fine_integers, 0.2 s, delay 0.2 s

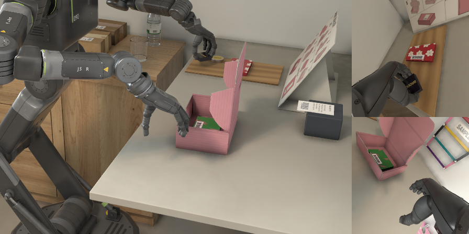R 446 -308 972, 0 0 -100, 88 48 0, 80, tips 15 -1 124, 21 94 126, 4 94 126, -12 95 122, -28 95 107. L 369 471 898, 0 0 -100, -72 -70 0, 50, tips 16 -14 124, 21 -79 125, 4 -79 126, -13 -79 121, -27 -76 109. Base. Camera 820 -1547 1680, -24 86 -46, 96 28 4
44633,-30811,97215,-16011,-27024,-18,7952,1478,-57,12433,2090,9407,12576,446,9382,12563,-1213,9463,12188,-2779,9549,10684,36871,47122,89826,28912,-12251,1,5010,1580,-1407,12403,2059,-7907,12519,402,-7927,12551,-1301,-7889,12131,-2738,-7556,10931,0,0,0

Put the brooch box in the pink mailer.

44617,-30802,97194,-16006,-27014,-12,7912,1487,-47,12436,2085,9402,12579,452,9362,12537,-1208,9436,12183,-2787,9536,10687,36307,47046,95213,28913,-12246,0,3538,1572,-2584,12242,2058,-7265,12449,389,-7553,12445,-1281,-7708,12103,-2745,-7580,10931,1,1,0
